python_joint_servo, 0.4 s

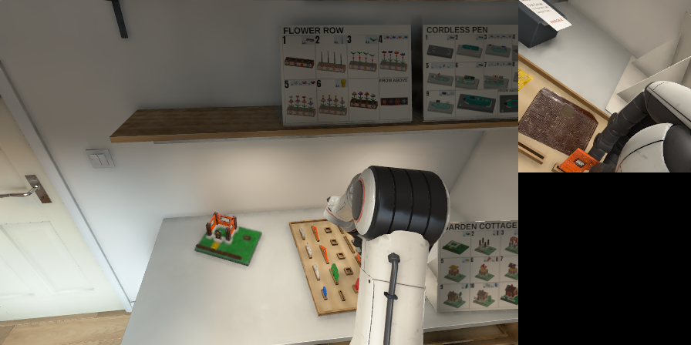R joints 17 31 108 -75 53 104, 579 -300 79, 0 -7 -100, 2 -100 7, 0, tips 21 57 176, 33 76 178, 8 75 178, -14 57 84, -30 58 76. Torso joints 536. Base. Camera 31 147 824, 84 -7 -54, -9 -100 0
arm.servo_j([0.293, 0.534, 1.879, -1.303, 0.932, 1.810])
arm.gripper.move(0.000)
arm.move_thumb(0.021, 0.057, 0.176)
arm.move_index(0.033, 0.076, 0.178)
arm.move_middle(0.008, 0.075, 0.178)
arm.move_ring(-0.014, 0.057, 0.084)
arm.move_little(-0.030, 0.058, 0.076)
torso.move(0.536)
base.move(0.000, 0.000, 0.000)

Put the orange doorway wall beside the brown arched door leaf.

arm.servo_j([0.230, 0.436, 1.900, -1.259, 0.972, 1.705])
arm.move_thumb(0.025, 0.086, 0.164)
arm.move_index(0.030, 0.063, 0.173)
arm.move_middle(0.007, 0.061, 0.170)
arm.move_ring(-0.015, 0.060, 0.081)
arm.move_little(-0.030, 0.059, 0.073)
